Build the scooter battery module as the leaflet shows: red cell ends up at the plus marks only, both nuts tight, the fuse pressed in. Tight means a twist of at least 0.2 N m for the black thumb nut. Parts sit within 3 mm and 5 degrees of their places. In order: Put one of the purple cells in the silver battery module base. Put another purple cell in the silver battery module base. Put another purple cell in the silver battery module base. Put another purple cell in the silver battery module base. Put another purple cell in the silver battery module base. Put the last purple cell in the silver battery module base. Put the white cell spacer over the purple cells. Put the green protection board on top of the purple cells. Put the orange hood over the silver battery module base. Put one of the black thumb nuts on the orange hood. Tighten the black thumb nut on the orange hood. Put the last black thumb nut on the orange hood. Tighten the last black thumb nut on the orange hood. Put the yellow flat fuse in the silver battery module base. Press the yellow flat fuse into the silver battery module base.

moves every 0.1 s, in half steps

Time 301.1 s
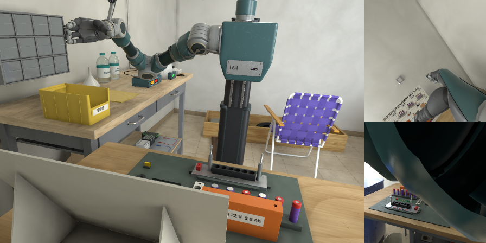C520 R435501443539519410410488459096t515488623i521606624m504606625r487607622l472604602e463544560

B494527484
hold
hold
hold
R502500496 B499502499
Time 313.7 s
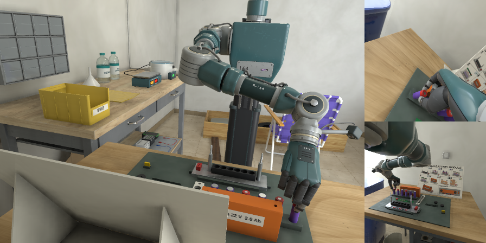C520 R568589365491600503470500405004t515532624i516560625m506543571r490540563l479539557e511522432

Rm500500497l500500498
Rm500500497r500500497l500500498
hold
Rm500500497r500501497l500501498
R502490501
R502474501m500500497l500501498
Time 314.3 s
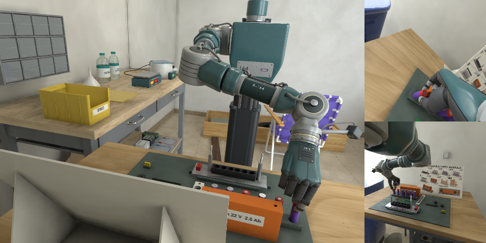C520 R568588365491600503470500405004t515533624i516560625m507544566r491541558l479540553e511522431

R502450501r499501499
R501430503e493460496
R491426518497500501500t502516495m500501499r499501499l500501499e474454502
R474436545495500502500
R456458570492500502500
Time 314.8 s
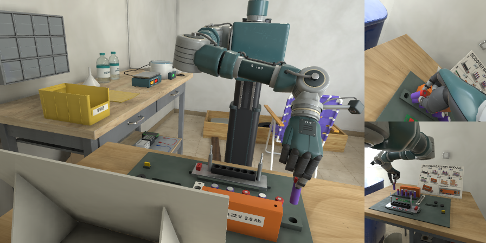C520 R566573368491600501470498405005t516533624i516560625m507545563r490542557l478541551e505513432

R447480583492500502500r500502499
R443500590492500502500
R443508590493500505500e425498539
R443510590493500505500e434498539
R445510591491500504500e436502543
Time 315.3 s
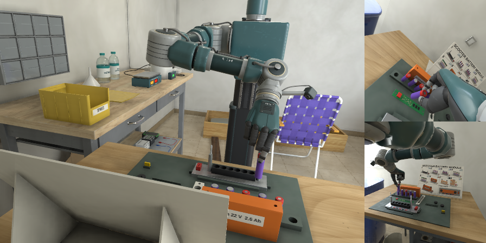C520 R552571388488599493470490405005t516533624i516560625m507545563r490543556l478542551e485511441

R445512591491500504500e437506546
R444508588491500504500e440506549
R444510588493502505500e444506550
R446510589494502503500e444504554
R456518574494500503500
